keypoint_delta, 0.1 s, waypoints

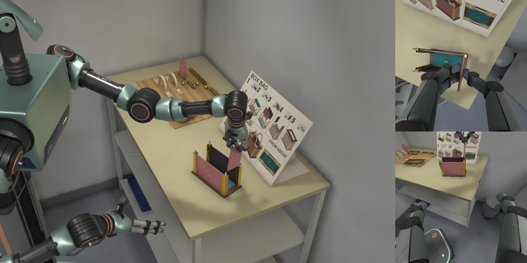R -156 1036 893, 56 50 66, 76 1 -65, 126, tips 0 -75 146, 12 74 147, -12 74 147. L 153 1030 1206, 8 97 23, 72 10 -69, 0, tips 0 9 146, 12 -7 147, -12 -8 146. Base. Camera 1251, 1 62 78, 100 -1 0

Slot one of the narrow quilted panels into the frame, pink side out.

R499499501501501500501501500 L500507502503500496497499502t500491496i500507497m500507497 B500500500
